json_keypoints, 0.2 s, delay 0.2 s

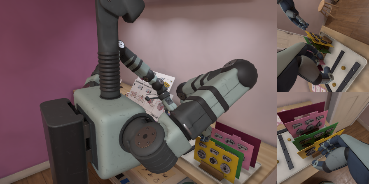R 464 -31 207, 24 55 -80, 57 -75 -34, 27, tips 13 19 104, 18 59 105, 3 59 105, -10 59 102. L 488 185 182, 24 1 -97, 3 100 2, 15, tips 14 -20 90, 14 -59 91, 5 -36 62, -9 -33 56. Base. Camera -190 -551 690, 50 80 -34, 85 -53 0
{"right": {"points": [435.7, -96.9, 303.5, 450.8, -14.0, 215.0, 477.3, -48.8, 199.1], "thumb": [12.7, 19.5, 104.2], "index": [17.6, 58.6, 105.4], "middle": [3.5, 58.6, 104.9], "ring": [-10.4, 58.6, 102.3]}, "left": {"points": [459.1, 183.4, 298.5, 488.6, 201.9, 182.3, 487.6, 167.3, 181.7], "thumb": [13.7, -20.3, 90.2], "index": [14.5, -58.8, 91.0], "middle": [4.9, -36.4, 62.5], "ring": [-8.7, -33.4, 55.5]}, "base": [0.0, 0.0, 0.000]}

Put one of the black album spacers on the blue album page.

{"right": {"points": [475.5, -96.4, 324.0, 466.2, -44.4, 213.8, 504.4, -70.2, 208.2], "thumb": [12.6, 19.0, 104.0], "index": [17.8, 59.2, 105.3], "middle": [3.5, 58.5, 104.9], "ring": [-10.4, 58.8, 102.3]}, "left": {"points": [530.3, 131.8, 250.8, 549.9, 149.0, 132.5, 550.4, 114.6, 132.5], "thumb": [14.4, -20.5, 90.3], "index": [14.5, -58.9, 91.1], "middle": [4.9, -36.4, 61.8], "ring": [-8.8, -33.5, 55.5]}}
